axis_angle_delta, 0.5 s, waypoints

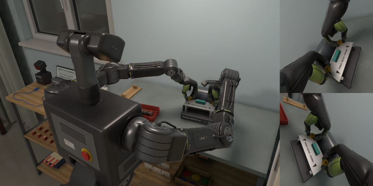R 649 -146 100, 0 0 -100, 71 71 0, 15, tips 16 30 124, 24 59 125, 5 62 125, -10 41 57, -22 41 52. L 627 -24 99, 0 0 -100, -90 43 0, 16, tips 15 -31 124, 25 -61 125, 4 -62 125, -10 -41 57, -21 -40 52. Base. Camera -386 -548 814, 65 56 -51, 62 -79 -6

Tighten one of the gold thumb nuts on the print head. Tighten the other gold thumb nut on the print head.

right position: 0.2 0.0 0.0; rotation: 0.01 0.00 -1.00 32.5; gripper: 0.0; thumb: 0.3 3.3 -1.5; index: -0.4 -1.7 -0.7; middle: 0.0 -1.6 -0.7; ring: -0.1 0.3 -0.1; little: 0.0 0.1 -0.1
left position: 0.0 0.1 0.0; rotation: 0.00 0.01 -1.00 32.1; gripper: 0.1; thumb: 0.4 -3.3 -1.5; index: -0.4 1.8 -0.7; middle: 0.0 1.6 -0.8; ring: 0.0 -0.1 -0.1; little: 0.0 -0.1 -0.1
base: 0.0 0.0 0.0
